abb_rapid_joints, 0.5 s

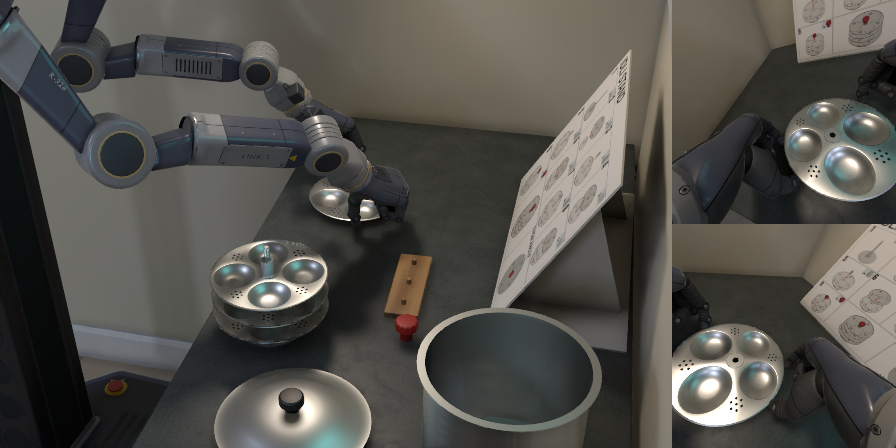R joints -25 40 -28 36 38 -37 -5, 507 186 17, -17 21 -96, 77 64 0, 34, tips 13 13 125, 14 81 125, 6 43 74, -10 40 66, -22 39 60. L joints 10 -15 10 97 1 -42 26, 401 311 17, 17 -20 -96, -76 -65 0, 34, tips 14 -13 124, 15 -80 125, 7 -44 74, -10 -40 66, -21 -39 60. Torso joints 678. Base. Camera 898 -1080 884, -29 78 -55, 94 33 -3
T_ROB_R: MoveAbsJ [-25.0,40.3,-27.8,36.1,37.8,-36.7,-4.6], vmax, fine, tool0;
T_ROB_R: g_MoveTo 34.3;
T_ROB_R: Set_thumb [13.1,12.7,124.6];
T_ROB_R: Set_index [14.3,80.6,124.9];
T_ROB_R: Set_middle [5.8,43.3,73.8];
T_ROB_R: Set_ring [-10.0,40.4,65.7];
T_ROB_R: Set_little [-21.6,39.2,59.6];
T_ROB_L: MoveAbsJ [9.5,-15.3,10.0,97.1,1.5,-42.1,26.5], vmax, fine, tool0;
T_ROB_L: g_MoveTo 34.1;
T_ROB_L: Set_thumb [14.0,-13.1,124.4];
T_ROB_L: Set_index [14.6,-80.3,125.3];
T_ROB_L: Set_middle [6.7,-43.9,74.3];
T_ROB_L: Set_ring [-9.7,-39.9,66.0];
T_ROB_L: Set_little [-21.2,-39.1,59.8];
Set_torso [678.3];
Set_base [0.0,0.0,0.0];

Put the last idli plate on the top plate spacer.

T_ROB_R: MoveAbsJ [-24.1,39.5,-28.1,40.2,35.8,-39.4,-2.2], vmax, fine, tool0;
T_ROB_R: g_MoveTo 32.8;
T_ROB_R: Set_thumb [16.9,13.9,123.5];
T_ROB_R: Set_index [16.3,79.7,125.8];
T_ROB_R: Set_middle [6.3,42.9,73.0];
T_ROB_R: Set_ring [-10.0,40.3,65.6];
T_ROB_R: Set_little [-21.4,39.2,59.6];
T_ROB_L: MoveAbsJ [9.6,-15.4,9.7,99.9,1.3,-44.7,26.8], vmax, fine, tool0;
T_ROB_L: g_MoveTo 33.0;
T_ROB_L: Set_thumb [16.4,-14.2,124.3];
T_ROB_L: Set_index [15.2,-79.4,125.2];
T_ROB_L: Set_middle [6.7,-43.9,74.4];
T_ROB_L: Set_ring [-9.8,-39.9,65.6];
T_ROB_L: Set_little [-21.0,-39.1,59.8];
Set_base [0.1,0.1,0.0];
